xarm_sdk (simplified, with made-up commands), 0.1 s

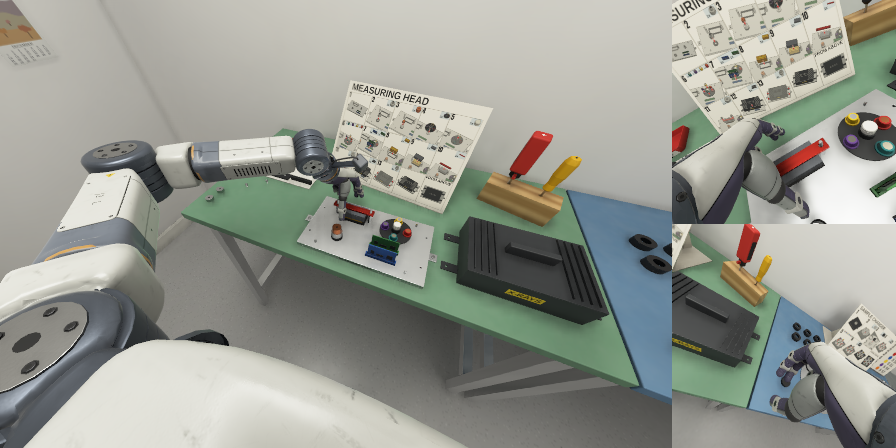R 395 -456 188, 0 0 -100, 98 -21 0, 28, tips 15 26 125, 24 68 125, 7 68 125, -10 40 66, -21 40 59. L 564 172 59, -11 -23 -97, -99 8 9, 96, tips 15 12 123, 24 -106 124, 6 -106 125, -10 -40 66, -22 -39 59. Base. Head 23 49. Camera 122 30 507, 60 26 -76, 39 -92 0
right.set_servo_cartesian([394.8, -455.8, 187.7, -179.9, -0.2, 78.1])
right.set_gripper_position(244)
right.move_thumb(15.5, 25.8, 124.8)
right.move_index(23.8, 68.2, 125.2)
right.move_middle(6.6, 68.3, 125.3)
right.move_ring(-9.5, 40.3, 66.2)
right.move_little(-21.1, 39.5, 59.5)
left.set_servo_cartesian([564.0, 172.1, 58.7, 174.5, -13.8, -93.1])
left.set_gripper_position(850)
left.move_thumb(15.0, 11.9, 123.1)
left.move_index(24.1, -106.1, 124.2)
left.move_middle(6.3, -106.4, 125.2)
left.move_ring(-9.9, -40.0, 65.8)
left.move_little(-21.6, -38.7, 59.3)
base.move(0.0, 0.0, 0.0)
head.move(23.0, 49.1)

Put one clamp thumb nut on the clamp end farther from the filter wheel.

right.set_servo_cartesian([394.8, -455.9, 187.4, -179.9, -0.2, 78.1])
right.move_thumb(15.1, 25.5, 124.8)
right.move_index(23.8, 68.3, 125.2)
right.move_little(-21.0, 39.5, 59.6)
left.set_servo_cartesian([561.8, 179.9, 82.6, 174.3, -13.4, -92.0])
left.set_gripper_position(742)
left.move_thumb(15.0, 0.9, 124.1)
left.move_index(24.1, -91.1, 125.2)
left.move_middle(6.3, -94.4, 125.2)
left.move_ring(-10.0, -40.2, 65.6)
left.move_little(-21.3, -38.6, 59.2)
head.move(22.8, 49.1)
